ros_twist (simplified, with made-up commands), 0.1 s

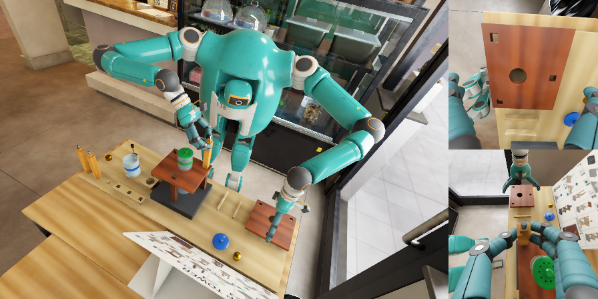R 398 -26 286, 15 69 -71, 98 -19 3, 14, tips 0 -15 145, 12 16 146, -12 16 146. L 455 281 70, 0 0 -100, 98 -19 0, 126, tips 0 100 127, 12 -100 131, -12 -98 131. Base. Camera 923 95 751, -74 -9 -67, -25 96 15

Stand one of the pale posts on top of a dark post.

right_twist: {linear: {x: -0.001, y: 0.007, z: 0.008}, angular: {x: 0.00, y: 0.00, z: 0.00}}
right_gripper: {position: 0.000}
right_thumb: {thumb_x: 0.000, thumb_y: -0.221, thumb_z: 0.120}
right_index: {index_x: 0.000, index_y: 0.184, index_z: 0.087}
right_middle: {middle_x: 0.000, middle_y: 0.202, middle_z: 0.088}
left_twist: {linear: {x: 0.000, y: 0.000, z: 0.000}, angular: {x: 0.00, y: 0.00, z: 0.00}}
left_gripper: {position: 0.126}
left_thumb: {thumb_x: 0.000, thumb_y: 0.000, thumb_z: 0.000}
left_index: {index_x: 0.000, index_y: 0.000, index_z: 0.000}
left_middle: {middle_x: 0.000, middle_y: 0.000, middle_z: 0.000}
cmd_vel: {linear: {x: 0.000, y: 0.000}, angular: {z: 0.00}}
